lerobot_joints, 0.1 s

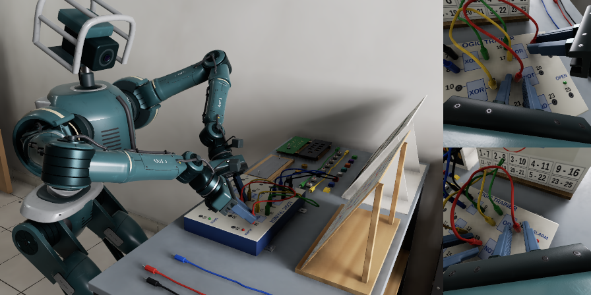R joints 108 44 -118 115 48 -43 70, 544 -113 69, 67 31 -68, 42 -91 1, 22. L joints 117 20 -127 113 48 -31 81, 495 -28 64, 53 -48 -69, -68 -73 -1, 22. Torso joints 267. Base. Camera 742 -1000 600, -27 89 -36, 96 30 0
{"right_j1.pos": 107.9, "right_j2.pos": 44.0, "right_j3.pos": -117.8, "right_j4.pos": 115.5, "right_j5.pos": 48.2, "right_j6.pos": -43.0, "right_j7.pos": 69.8, "right_grip.pos": 20, "left_j1.pos": 117.1, "left_j2.pos": 19.9, "left_j3.pos": -126.9, "left_j4.pos": 113.0, "left_j5.pos": 47.7, "left_j6.pos": -31.1, "left_j7.pos": 81.4, "left_grip.pos": 20, "t1.pos": 267.3, "forward.pos": 0.0, "left.pos": 0.0, "turn_left.pos": 0.0}

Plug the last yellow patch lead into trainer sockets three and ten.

{"right_j1.pos": 110.6, "right_j2.pos": 45.7, "right_j3.pos": -118.8, "right_j4.pos": 118.3, "right_j5.pos": 49.4, "right_j6.pos": -43.6, "right_j7.pos": 69.8, "right_grip.pos": 20, "left_j1.pos": 119.5, "left_j2.pos": 21.7, "left_j3.pos": -127.1, "left_j4.pos": 115.8, "left_j5.pos": 49.0, "left_j6.pos": -31.4, "left_j7.pos": 81.0, "left_grip.pos": 20, "t1.pos": 267.2, "forward.pos": 0.1, "left.pos": 0.0, "turn_left.pos": 0.0}
